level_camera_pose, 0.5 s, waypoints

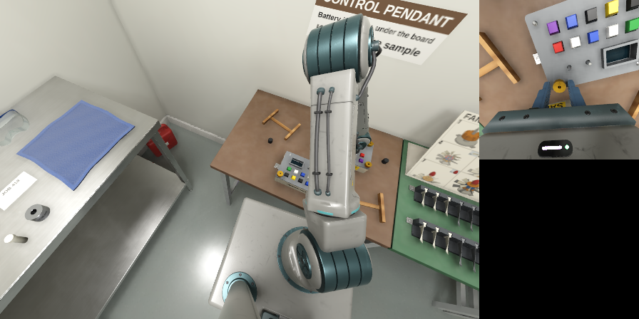R 363 721 352, 0 100 0, -80 0 60, 33. Base. Camera 785, 0 88 47, 100 0 0
R591680338500600500420500560033 B500500500

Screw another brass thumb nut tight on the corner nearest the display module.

R592674339500600500417500555033
